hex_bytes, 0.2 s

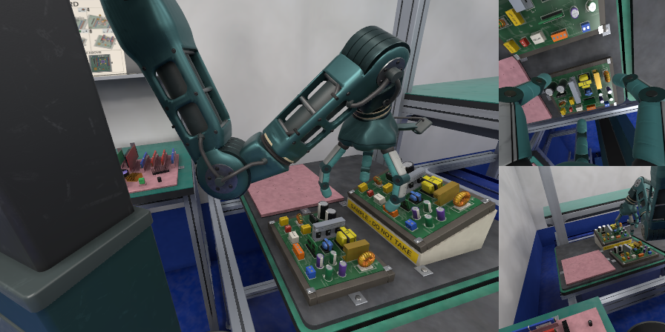R 201 236 399, 1 100 0, -52 0 -85, 107, tips 0 -62 153, 53 31 152, -54 31 153. Base. Camera 334, -3 40 92, 100 6 0

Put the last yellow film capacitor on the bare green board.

8317FD8037FE7F0815455800800800800800800800800800800800800
